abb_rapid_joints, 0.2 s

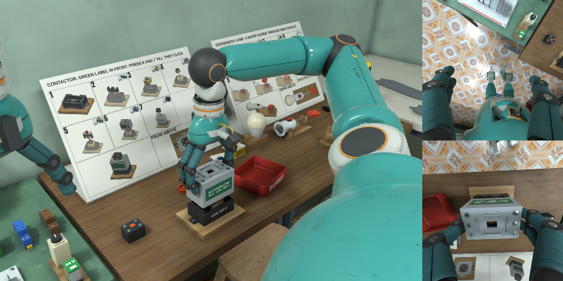R joints 96 98 -52 129 107 -92 -11, 395 -294 107, 0 0 -100, 36 93 0, 80, tips 0 -50 146, 12 47 147, -12 47 147. L joints 131 57 -54 101 -64 115 -7, 428 99 277, 0 0 -100, 0 -100 0, 126, tips 0 75 145, 12 -74 147, -12 -74 147. Torso joints 356. Base. Camera 78 290 557, 41 -77 -48, -89 -47 -1
T_ROB_R: MoveAbsJ [96.4,98.5,-51.8,129.1,106.6,-92.3,-11.3], vmax, fine, tool0;
T_ROB_R: g_MoveTo 80.1;
T_ROB_R: Set_thumb [0.0,-50.1,145.7];
T_ROB_R: Set_index [11.5,47.2,146.6];
T_ROB_R: Set_middle [-11.5,47.0,146.7];
T_ROB_L: MoveAbsJ [130.6,57.0,-53.7,101.5,-64.2,115.0,-6.9], vmax, fine, tool0;
T_ROB_L: g_MoveTo 126.1;
T_ROB_L: Set_thumb [0.0,75.1,145.4];
T_ROB_L: Set_index [11.5,-74.1,146.5];
T_ROB_L: Set_middle [-11.5,-74.1,146.5];
Set_torso [356.3];
Set_base [0.0,0.0,0.0];

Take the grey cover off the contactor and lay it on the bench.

T_ROB_R: MoveAbsJ [100.1,97.9,-49.1,126.6,110.7,-97.5,-11.3], vmax, fine, tool0;
T_ROB_R: g_MoveTo 65.1;
T_ROB_R: Set_thumb [0.0,-24.6,143.1];
T_ROB_R: Set_index [11.5,25.4,144.6];
T_ROB_R: Set_middle [-11.5,27.3,144.8];
